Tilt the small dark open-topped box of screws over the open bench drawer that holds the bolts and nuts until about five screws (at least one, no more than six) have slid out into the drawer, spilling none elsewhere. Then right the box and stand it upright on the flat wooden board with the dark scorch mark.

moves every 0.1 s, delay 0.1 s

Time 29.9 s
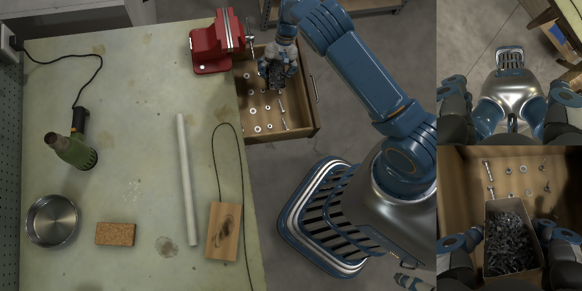C575 R545774389488587453401491508062t500455616i515537617m485544618e556670361 L599681217500600500421500562115t500572616i515429617m485429617e675610225

hold
hold
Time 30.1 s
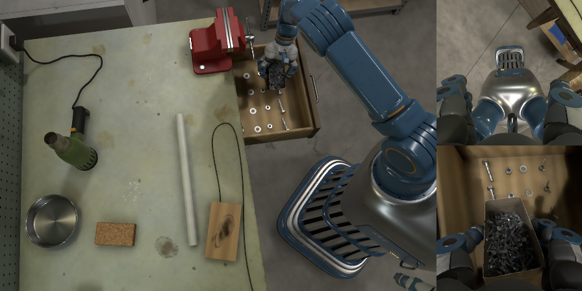C575 R545774389488587453401491508062t500455616i515537617m485544618e556670361 L599681217500600500421500562115t500572616i515429617m485429617e675610225

R500503493508502500500
R500504483515504499500
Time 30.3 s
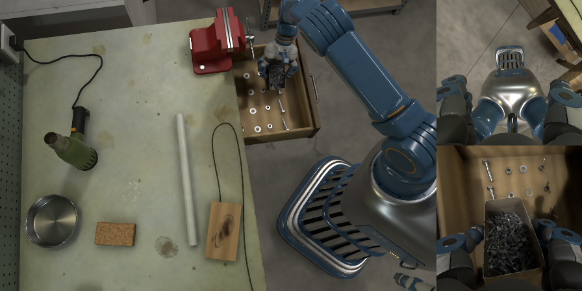C575 R545775388488588454401491509062t500455616i515537617m485544618e556670361 L599681218500600500421500562115t500572616i515429617m485429617e675610225

R501486469511503499500
R503472465
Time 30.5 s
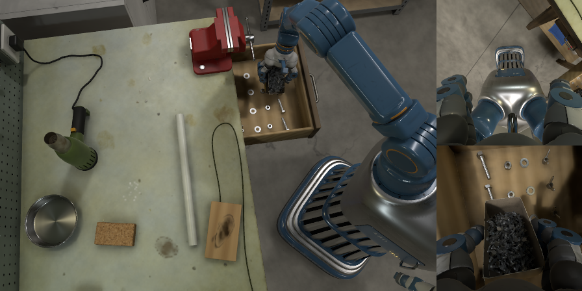C575 R545775383488593465401491511062t500455616i515537617m485544618e554665357 L599681218500600500421500562115t500572616i515429617m485429617e675610225

R501492494
R499517523t500524493m500485497
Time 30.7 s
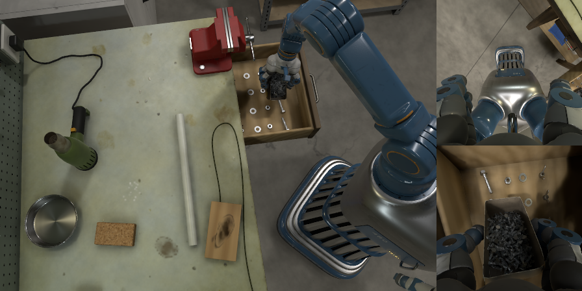C575 R545769376487593466401490511062t500455616i516537617m485544618e554655352 L600681217500600500421500562115t500572616i515429617m485429617e675610225

R500503508502500500500
R502478479505500500500
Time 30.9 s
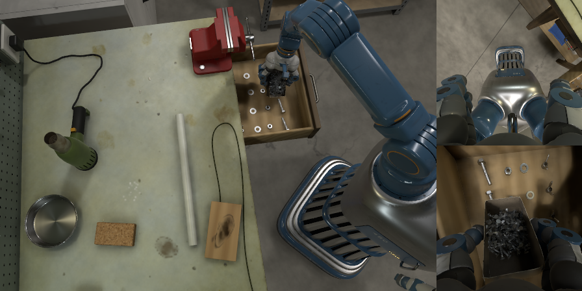C575 R545775382488594467401491511062t500455616i515537618m485544618e554660355 L599681218500600500421500562115t500572616i515429617m485429617e675610225

R501489491
R500517522502500500500
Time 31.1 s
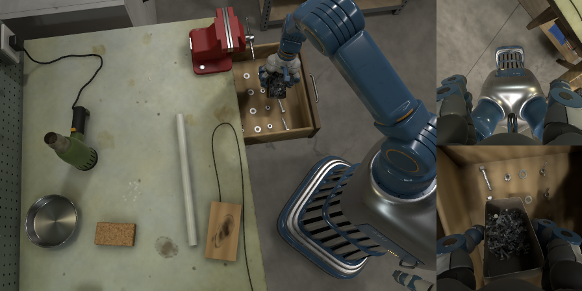C575 R545769376487595470401490511062t500455616i516536618m485544618e555653351 L599681218500600500421500562115t500572616i515429617m485429617e675610225

R498522529
R498509517500500500500
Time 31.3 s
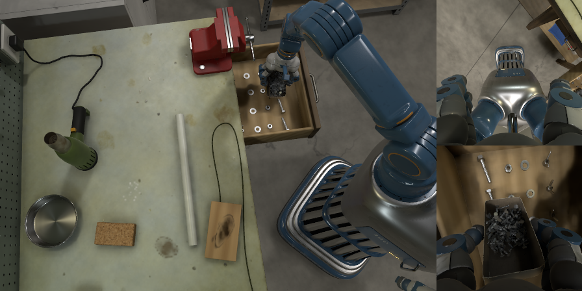C575 R545775383488595472401490511062t500455616i515536618m485544618e554658354 L600681217500600500421500561115t500572616i515429617m485429617e675610225

R499494520505500501500
R499487532509500501500
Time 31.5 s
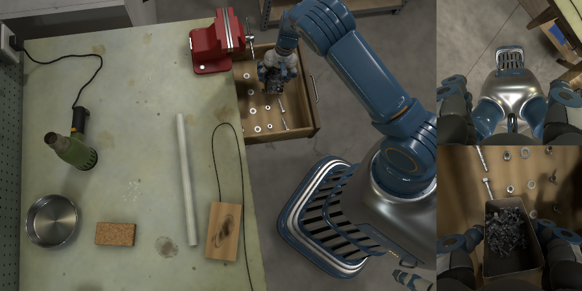C575 R545776387488595472401490510062t500455616i515536618m485544618e554661355 L599681218500600500421500562115t500572616i515429617m485429617e675610225

R499491528507500501500
L499499504
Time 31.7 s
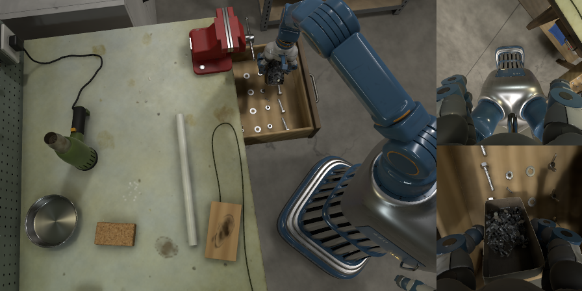C575 R545773394487597479401489510062t500455616i515536618m485544618e555662356 L600681217500600500421500562115t500572616i515429617m485429617e675610225

R499499500
hold
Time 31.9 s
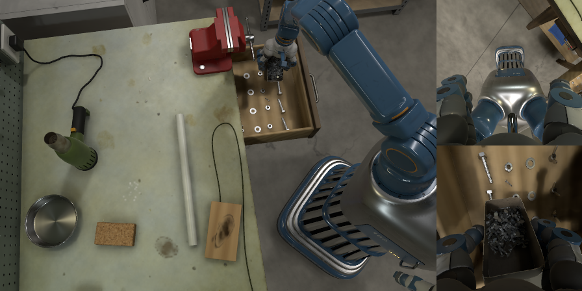C575 R544774396487597479401488509062t500455616i515536618m485543618e555662357 L599681218500600500421500562115t500572616i515429617m485429617e675610225

hold
hold
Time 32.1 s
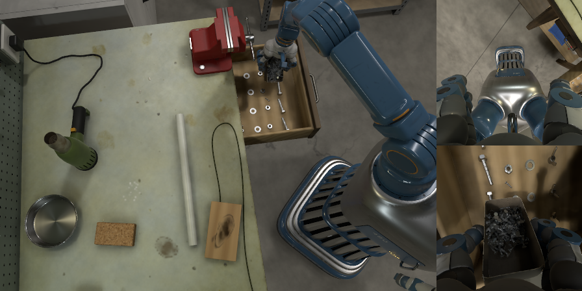C575 R544773395486597480401488509062t500455616i515536618m485543618e555662357 L600681217500600500421500562115t500572616i515429617m485429617e675610225

hold
hold
